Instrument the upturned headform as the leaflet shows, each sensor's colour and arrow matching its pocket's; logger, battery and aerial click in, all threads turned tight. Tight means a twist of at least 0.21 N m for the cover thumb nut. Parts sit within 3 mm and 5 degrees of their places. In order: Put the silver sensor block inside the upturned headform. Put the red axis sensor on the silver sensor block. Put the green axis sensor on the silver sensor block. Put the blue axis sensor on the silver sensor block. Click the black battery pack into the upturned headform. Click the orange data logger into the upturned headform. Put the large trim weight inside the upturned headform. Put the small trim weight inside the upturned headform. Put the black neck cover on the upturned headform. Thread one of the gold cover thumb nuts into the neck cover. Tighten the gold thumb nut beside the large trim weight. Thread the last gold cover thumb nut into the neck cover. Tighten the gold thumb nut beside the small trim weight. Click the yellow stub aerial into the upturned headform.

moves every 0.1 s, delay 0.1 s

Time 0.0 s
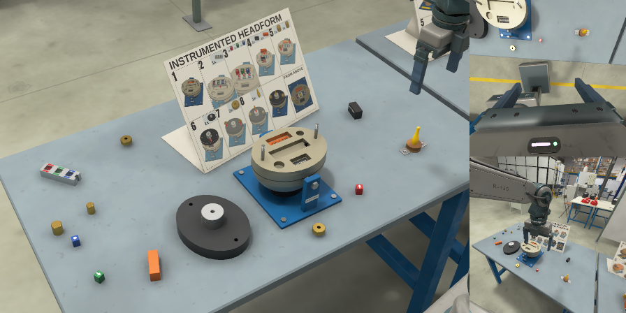C541 R598674509500600500576500565110e610608422

hold
R500497500
R500491500e500491500
R500483500e500482500
R500477500e500478500
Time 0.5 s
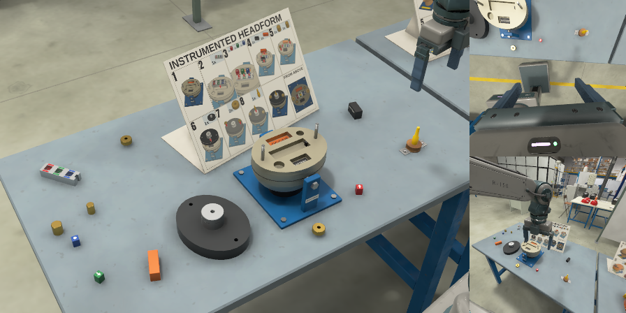C541 R598671509500600500576500565110e610607422

R500475500e500479500
R500476500e500479500
R500478500e500479500
R500479500e500479500
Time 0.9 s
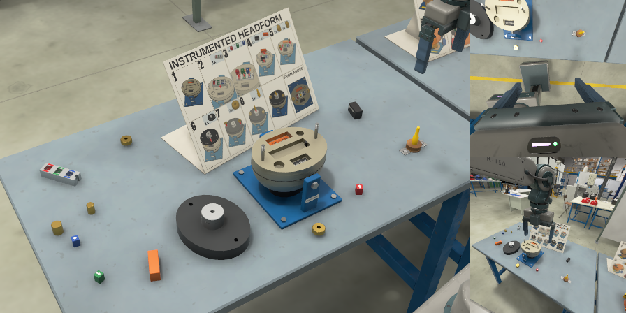C541 R598661509500600500576500565110e610598422

R500480500e500479500
R500483500e500479500
R500489500e500482501
hold
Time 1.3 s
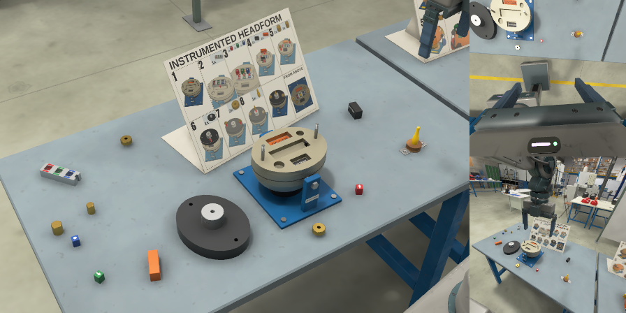C541 R598653509500600500576500565110e610589422

hold
hold
hold
hold
B502500502
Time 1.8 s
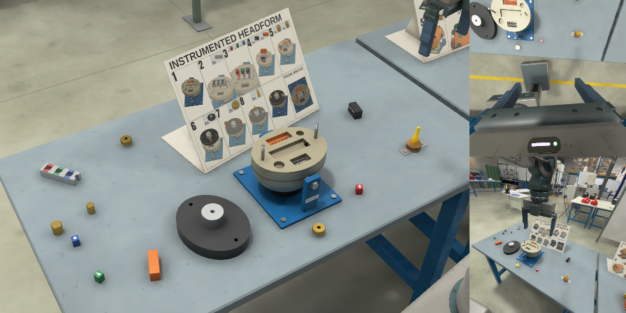C541 R598653509500600500576500565110e610586422

B509500509
B519500521
B530501533
B541502544
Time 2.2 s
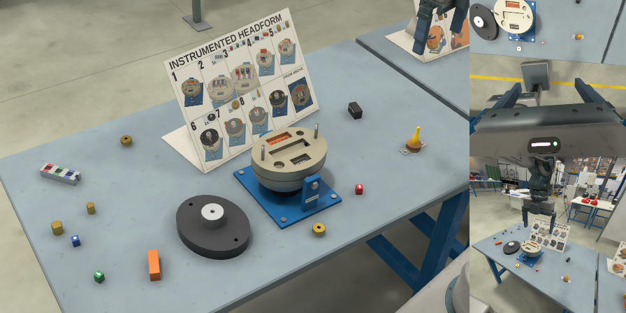C541 R593652511500600500574500567110e607586425

R498500500 B549502552
B556503557
B561504564
R498500500 B565504568
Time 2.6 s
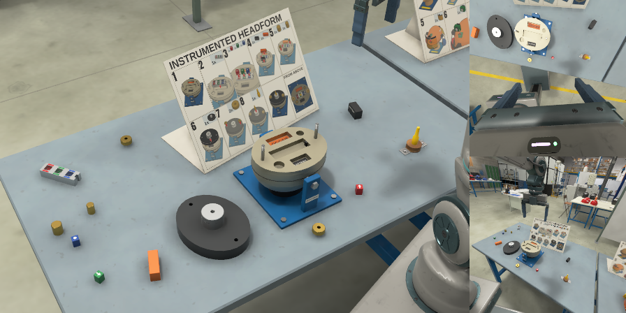C541 R561652520500600500563500577110e588586436

R498500500 B567504569
B568504569
B566504569
B562504564
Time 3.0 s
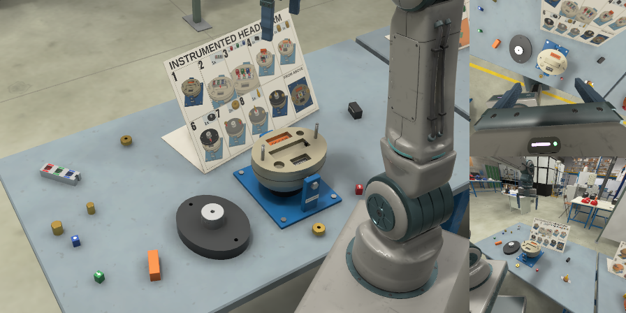C541 R515653525500600500546500589110e559586448

B556503558
B549503550
B541502542
B532502532
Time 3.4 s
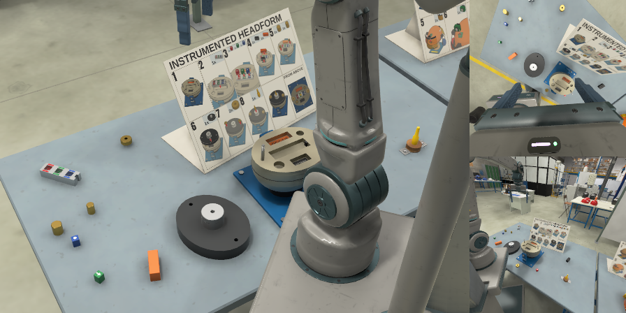C541 R476653521500600500529500596110e533586454

R502499500 B521501520
B510501509
R503499501
hold
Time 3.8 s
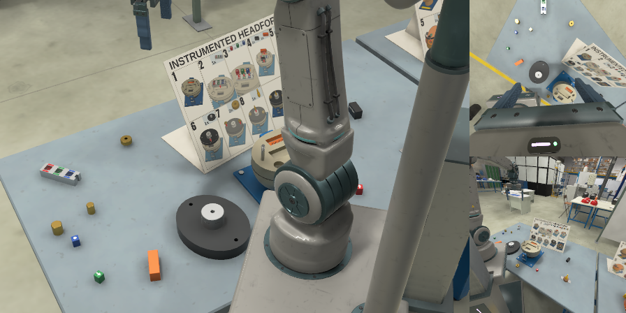C541 R460653517500600500522500597110e522586454

hold
hold
R498502500500500500460 B500500500
R496506501500500500460
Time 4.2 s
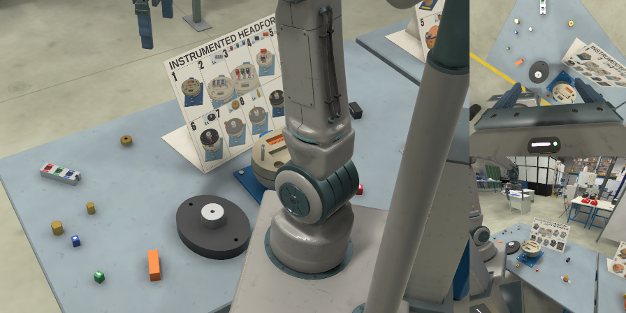C541 R461652518500600500523500597110e522586454

R490514503500501500461
R484522504
R477532506500502500500
R471540508500503500500
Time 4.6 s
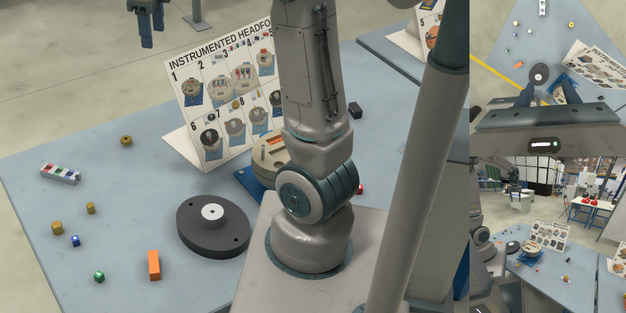C541 R456660519500600500524500597056e517588459

R467547509500503500500
R465549509501502500500
R465549509501502500500
R465549509500503501500
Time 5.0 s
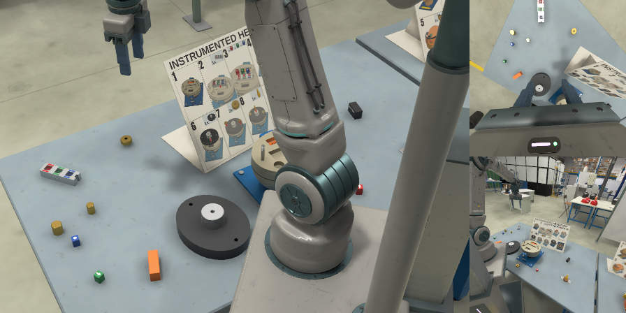C541 R444677522501600500527500596056e506592467

R464550510500503501500
R464550510501503501500
R464549510501503500500
R465549509500503500500
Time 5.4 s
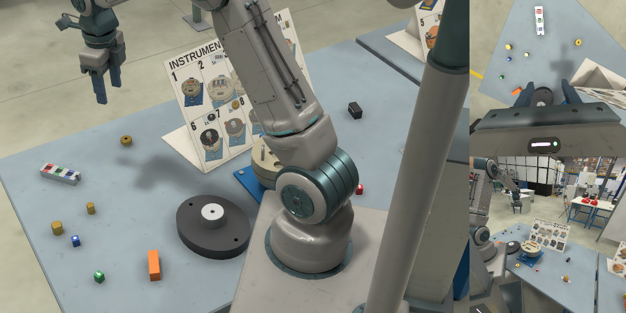C541 R428699526500600500532500595056e491603477

R465550510500503501500
R464550510501503501500
R464549509
R465549509501502501500
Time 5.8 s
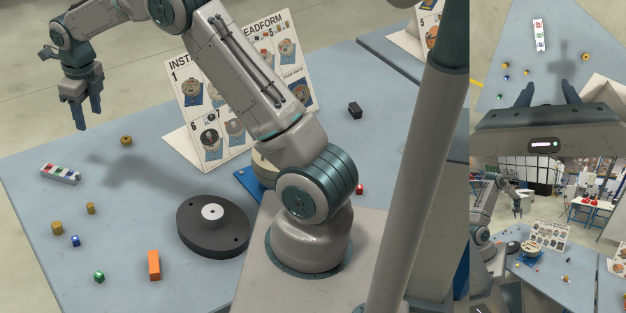C541 R413720530500600500536500593056e475619485

R465548509500503501500
R466547510500503501500
R470542508501502500500
R475535506501502500500
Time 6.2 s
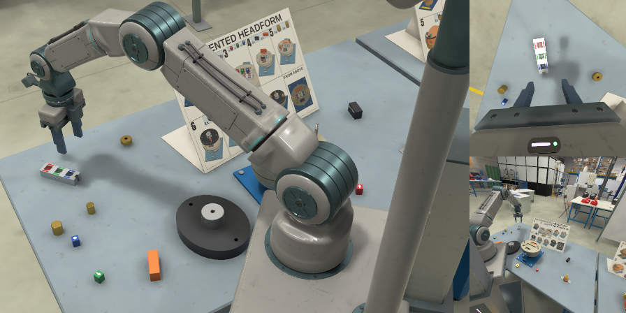C541 R399741534500600499540500592056e462641490

R481524505
R488515504500501501500
R494507502
R498503501
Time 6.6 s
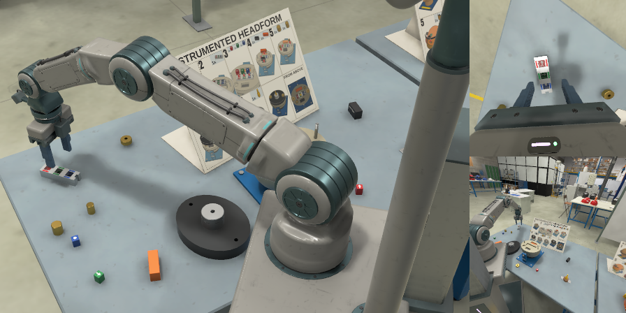C541 R390753536501600500542500591056e457658492

hold
hold
hold
R500500500
hold
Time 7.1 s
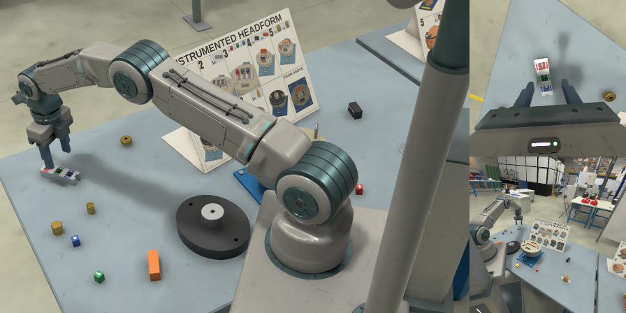C541 R390754536500600500542500591056e457658492

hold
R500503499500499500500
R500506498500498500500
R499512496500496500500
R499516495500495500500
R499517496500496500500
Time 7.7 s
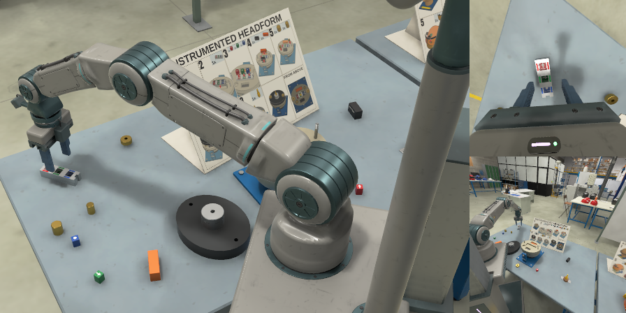C541 R390757535500600500539500592056e456660492

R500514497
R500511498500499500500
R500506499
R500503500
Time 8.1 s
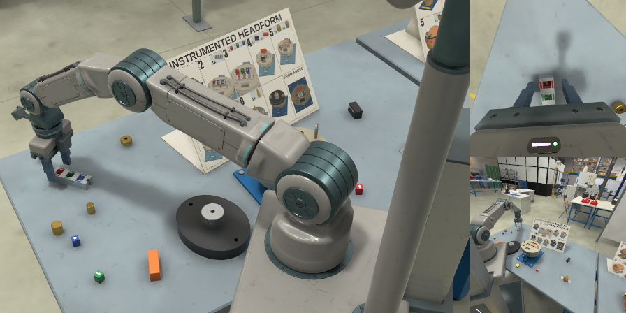C541 R389763534500600500535500594056e455664492

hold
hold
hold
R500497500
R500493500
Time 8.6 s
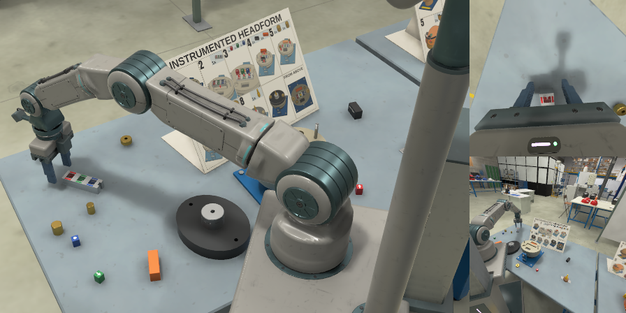C541 R389764534500600500535500594056e455664492

R500489500
R500486500
R500487500
R500492500
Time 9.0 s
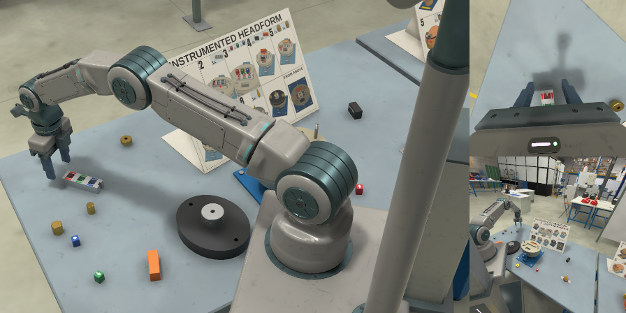C541 R389759534500600500535500594056e456661492

R500496500
hold
hold
hold
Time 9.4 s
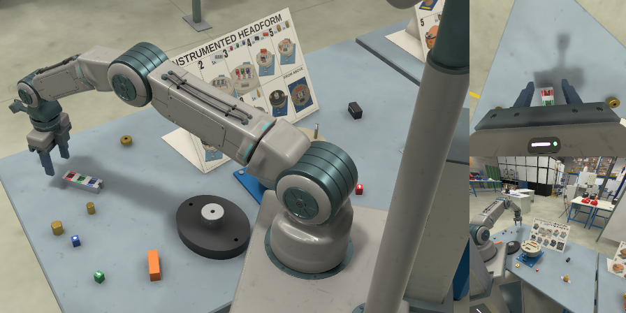C541 R389757534500600500535500594056e456659492

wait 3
R500497500
R502494500
R508492497
R515493493
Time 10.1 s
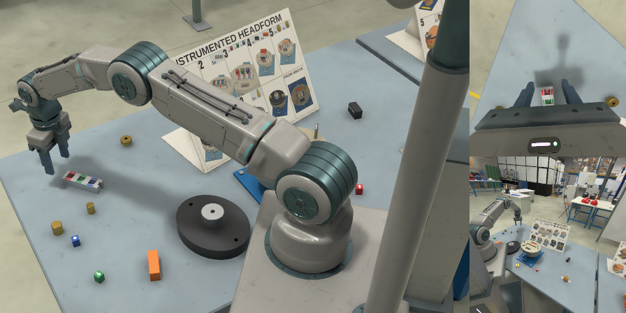C541 R389756534500600500535500594056e456658492

R525498489
R531505486
R528507488500499500500
R520506491
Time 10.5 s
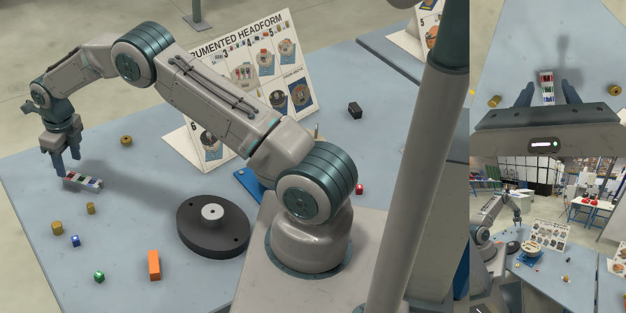C541 R399756530500600500535500594056e460646490

R511504495
R505502498
hold
hold
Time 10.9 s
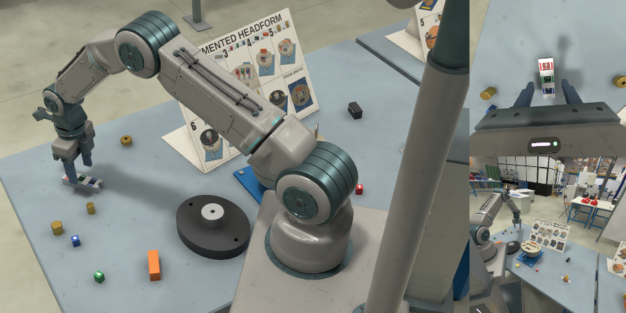C541 R405757527500600500534500594056e461642490

hold
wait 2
R500503500
R500507500
R499511500
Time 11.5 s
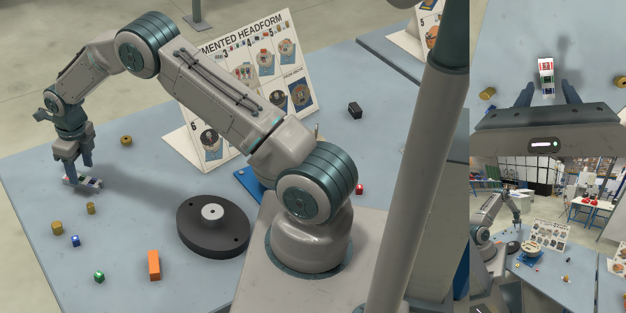C541 R405758527500600500534500594056e461642490

R499513500
R500512499
R500508499
R500503500
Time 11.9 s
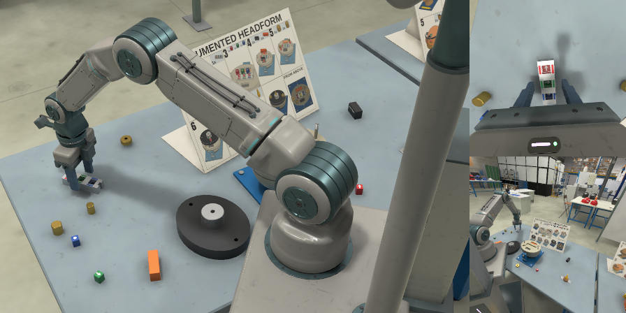C541 R405763527500600500534500594056e460646491

hold
hold
R501500500500500500460
R500500500500500500460
R500500500500500500460
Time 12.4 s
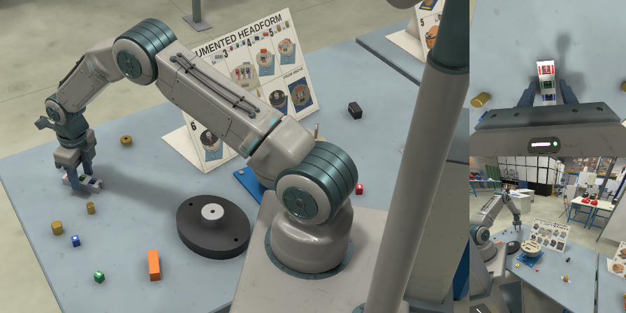C541 R405764527500600500534500594032e460646491

R500500500500500500490
R500500500500500500490
R500500500500500500490
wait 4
R500497500
R501492500
R504484500
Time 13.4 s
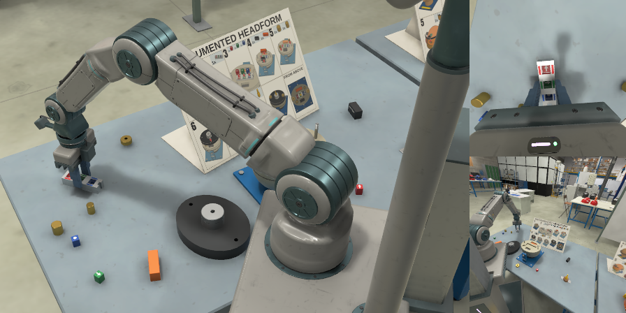C541 R405763527500600500534500594029e460646491

R510476500500498500500
R524472500500495500500
R539471499500492500500
R551472500500490500500
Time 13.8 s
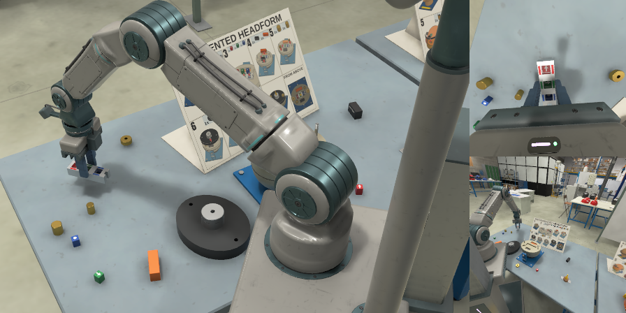C541 R412753527500600500529500596029e464637490

R556473500500489499500
R558474499499489499500
R559474499499489499500
R560474499500488500500
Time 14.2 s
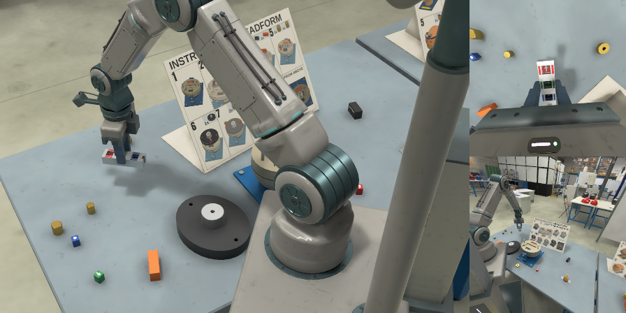C541 R436742527500600500514500599029e480619490

R559475499500488500500
R559475499499488499500
R558474499499488499500
R558474499499489500500
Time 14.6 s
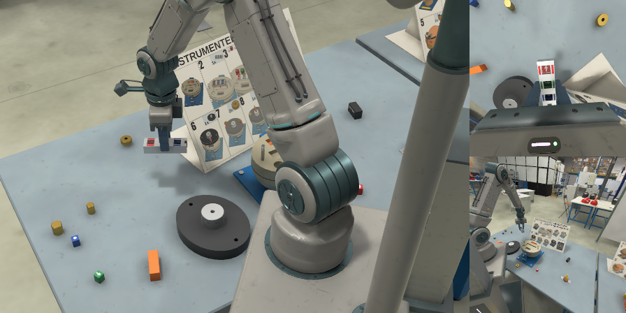C541 R461731526500600500495500600029e498605488

R558474499500489500500
R559474500500488499500
R559474500500488499500
R559476499499488500500
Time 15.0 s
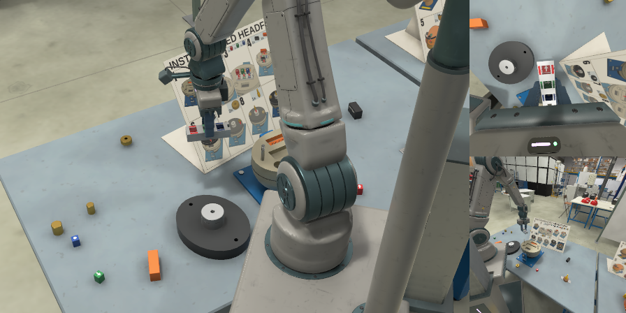C541 R487720526500600501478499598029e517595480

R559479499499488500500
R560484500500488500500
R561491500500488499500
R557503499500489499500
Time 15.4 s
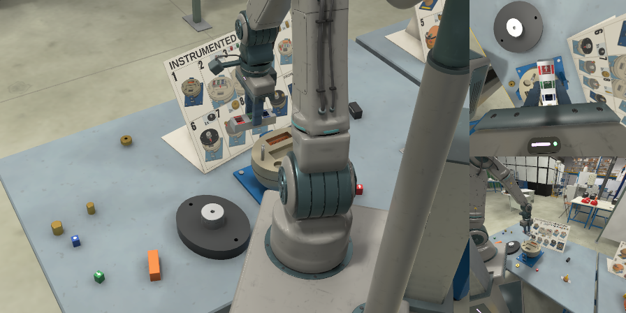C541 R513712526499600500461500592029e529589469

R549516500500490499500
R533529500500493500500
R520534500500496500500
R509529500
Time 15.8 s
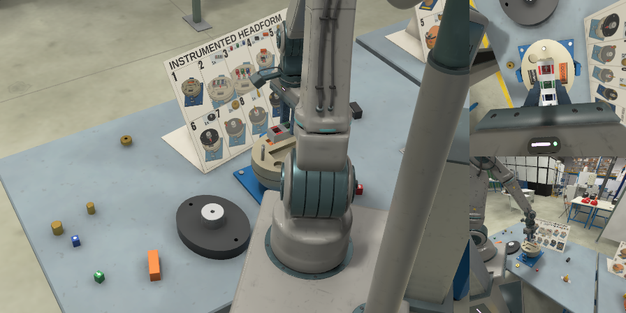C541 R531720526499600500450500586029e535590472

R503520501
R500511500
hold
R500501499
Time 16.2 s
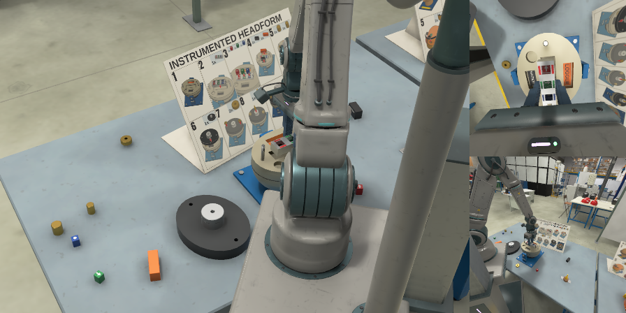C541 R532728526500600500449500586029e536593481

hold
R500500500
hold
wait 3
R499500501500499499500
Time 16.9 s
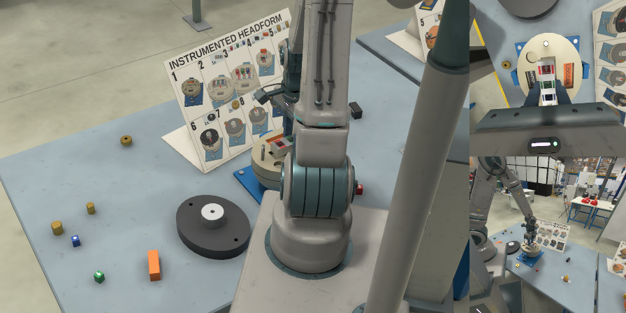C541 R532728526500600500449500586029e536593482

R498500502501498499500
R497500503501498498500
R498501502501499498500
R499502501501500498500
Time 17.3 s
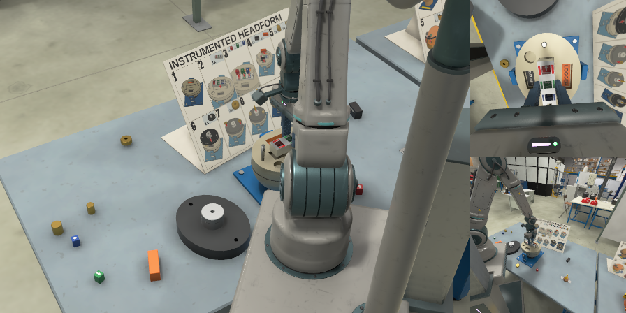C541 R531729527502600501447500585029e535594482

R500503501501500498500
R499504500
R499505500
R499504499
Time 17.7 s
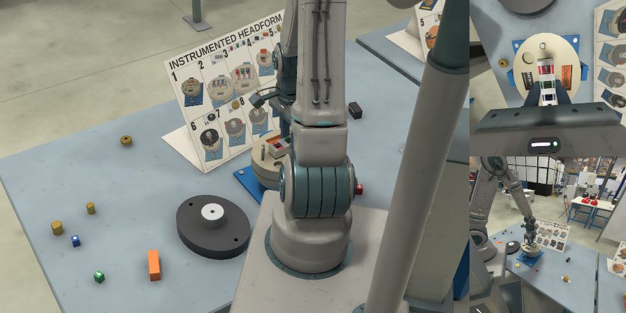C541 R531731527504600502447500585029e533594483

hold
R499501499500500501500
R500502500499500503500
R500504500498500503500
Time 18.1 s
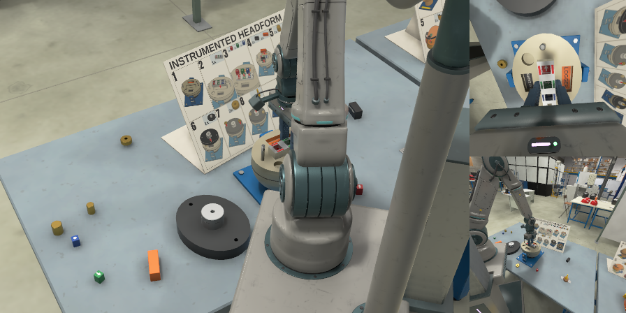C541 R531732527503600502447500585029e533595484

R500505500498500502500
R500505500
R500505500
hold
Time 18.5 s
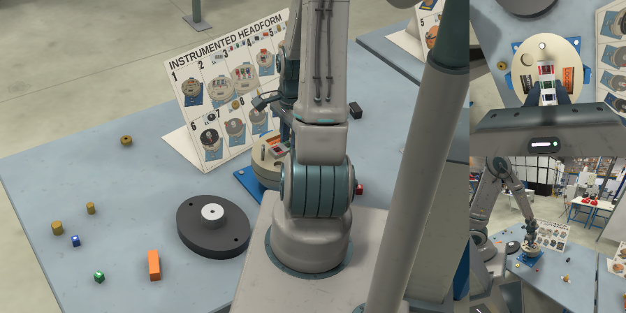C541 R531734527500600500447500585029e535596487

hold
R500501500500500500510
hold
hold
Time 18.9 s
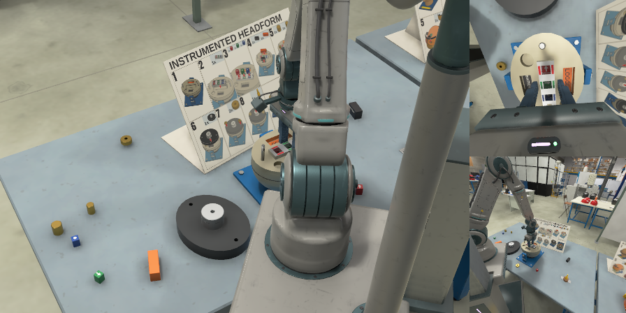C541 R531734527500600500447500585039e535597488

hold
R500497500
R501493500
R505486499500502500500
R513479498500505500500
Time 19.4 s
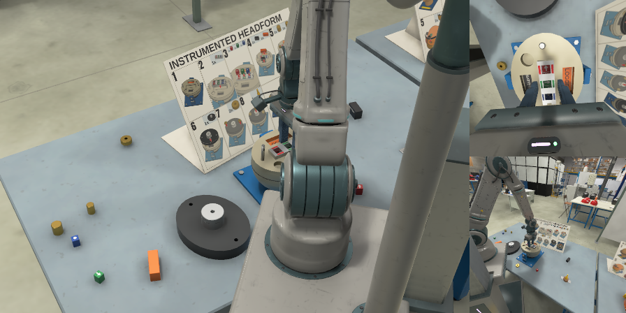C541 R531732527500600500447500585039e536595485

R527475497500511500500
R540476496500516500500
R548487496500520500500
R550503495500521500500
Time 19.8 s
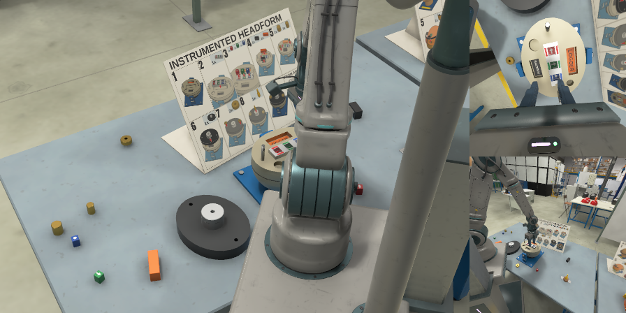C541 R544723525500600500464500593039e541591476

R545525496500518500500
R539541497500515500500
R534550497500514500500
R530551497500513499500
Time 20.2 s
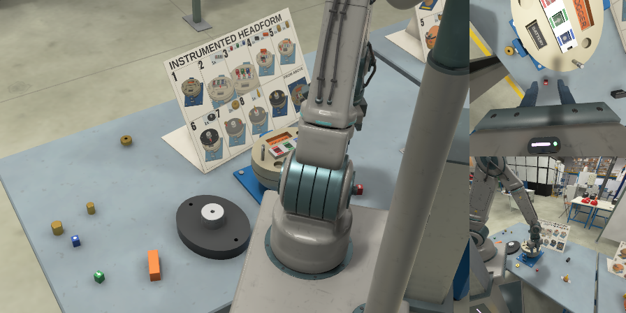C541 R561732524500600500487500599039e548596484

R526547496500511499500
R522539497500509499500
R516528498501506500500
R510518499501504500500
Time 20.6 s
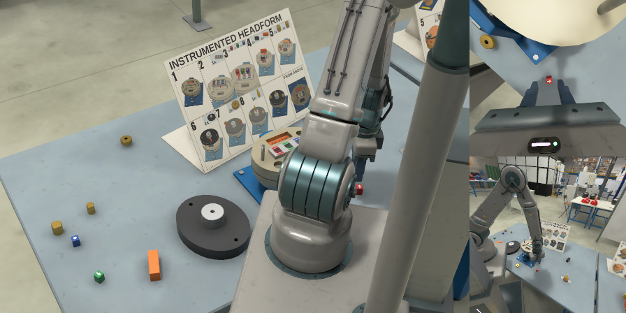C541 R573752523500600500504500600039e561609500

R505509500
R502504500
hold
hold
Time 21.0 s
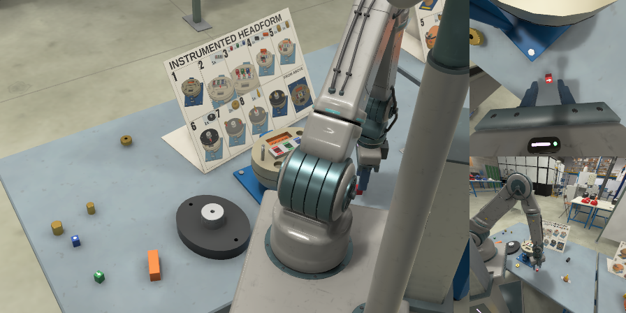C541 R576757523500600500508500600039e565613502

hold
hold
hold
R499500500500508500500
R499501500500518500500
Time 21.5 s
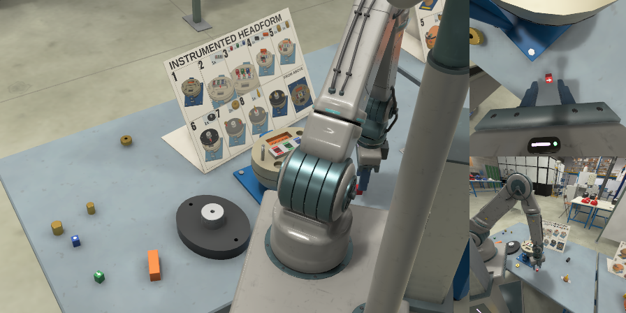C541 R576757522500600500509500600039e565613503

R499502501500532500500
R500503501500544500500
R500503501500551500500
R499503501500553500500
